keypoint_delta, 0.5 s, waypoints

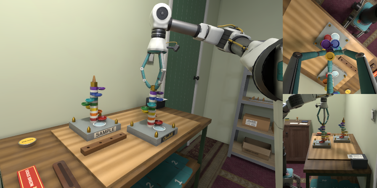R 62 79 634, 0 100 0, -54 0 -84, 25, tips 0 -19 198, 16 10 199, -16 9 199. Base. Camera 310, 1 18 98, 100 -7 0

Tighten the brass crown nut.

R499500500505499473498499525t500510497i483493495m515491494 B500501500
